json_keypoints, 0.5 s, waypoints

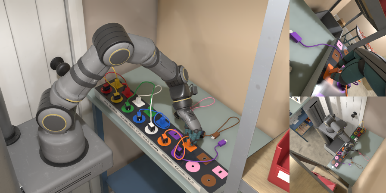R 406 -199 918, -13 -5 -99, -14 -99 7, 0, tips 10 31 103, 13 49 105, 6 37 53. Base. Camera -251 -778 1838, 48 59 -65, 78 -62 1
{"arm": {"points": [421.5, -192.7, 1037.1, 407.2, -189.3, 917.6, 404.3, -209.1, 919.1], "thumb": [10.2, 30.8, 103.5], "index": [13.4, 48.5, 104.7], "middle": [5.8, 37.4, 52.8]}, "base": [0.0, 0.0, 0.000]}

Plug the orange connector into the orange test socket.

{"arm": {"points": [424.6, -197.4, 1028.2, 407.0, -188.9, 909.3, 403.8, -208.6, 910.1], "thumb": [15.5, 50.1, 95.7], "index": [17.3, 28.7, 95.8], "middle": [5.8, 37.4, 53.2]}, "base": [-0.1, -0.1, 0.000]}
